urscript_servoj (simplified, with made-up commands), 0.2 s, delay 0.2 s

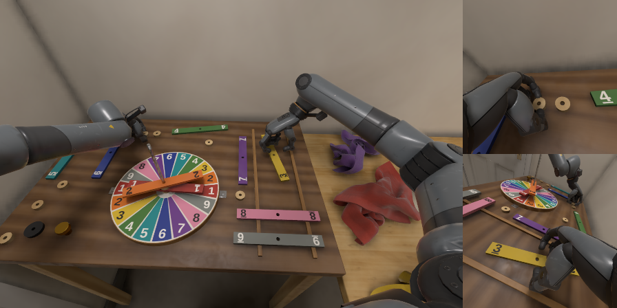R joints 47 59 -40 77 109 -84 -51, 572 -277 22, -28 3 -96, 25 97 -4, 24, tips 18 19 108, 26 74 109, 6 43 75, -13 40 67. L joints 85 43 -111 66 73 -27 86, 781 177 0, 6 -30 -95, -95 -29 4, 10, tips 17 -28 107, 26 -66 108, 6 -44 68, -13 -41 60. Torso joints 629. Base. Camera 129 -18 525, 67 -15 -73, -22 -98 0
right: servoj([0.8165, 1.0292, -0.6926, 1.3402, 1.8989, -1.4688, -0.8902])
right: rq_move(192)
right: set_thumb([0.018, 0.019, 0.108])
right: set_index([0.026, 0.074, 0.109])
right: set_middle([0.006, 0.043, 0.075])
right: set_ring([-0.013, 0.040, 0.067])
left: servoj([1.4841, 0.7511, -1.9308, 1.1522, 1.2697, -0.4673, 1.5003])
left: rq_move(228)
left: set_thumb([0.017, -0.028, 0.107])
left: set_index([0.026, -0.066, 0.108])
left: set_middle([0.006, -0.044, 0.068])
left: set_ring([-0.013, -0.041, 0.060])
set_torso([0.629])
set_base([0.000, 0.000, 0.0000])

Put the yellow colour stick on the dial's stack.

right: servoj([0.8153, 1.0307, -0.6922, 1.3425, 1.8993, -1.4681, -0.8898])
right: set_thumb([0.018, 0.018, 0.108])
right: set_index([0.027, 0.074, 0.109])
left: servoj([1.5014, 0.7696, -1.9222, 1.1753, 1.2786, -0.4838, 1.4911])
left: rq_move(255)
left: set_thumb([0.018, -0.030, 0.107])
left: set_index([0.026, -0.063, 0.107])
left: set_middle([0.006, -0.044, 0.065])
left: set_ring([-0.013, -0.041, 0.058])
set_base([0.000, 0.000, -0.0003])
